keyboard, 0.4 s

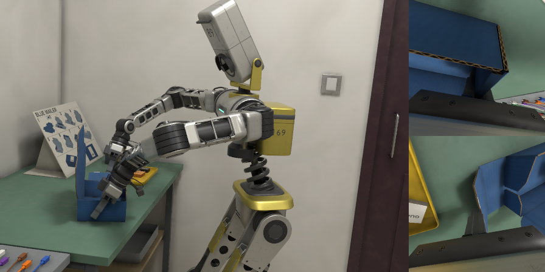R -342 523 1753, -24 88 -40, 15 -38 -91, 0. L -309 548 1410, -52 85 -9, 16 0 -99, 9. Base. Camera 1376, 1 19 98, 100 -7 0

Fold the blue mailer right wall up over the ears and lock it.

R> d10 r53 s55 k8 e3 j4 L> x1
